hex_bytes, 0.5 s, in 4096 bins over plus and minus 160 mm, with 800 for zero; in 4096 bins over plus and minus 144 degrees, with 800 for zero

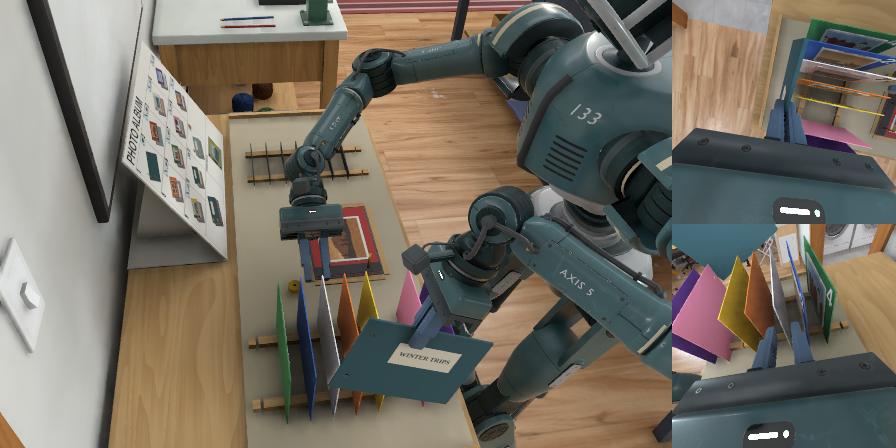R 8 772 668, 14 43 -89, -99 0 -16, 20. L 143 649 457, -35 92 -18, -16 14 98, 3. Base. Camera 884, 4 70 72, 100 -5 0

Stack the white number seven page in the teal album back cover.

7E97FA9F1800800800D05800800800800800800FED800800800
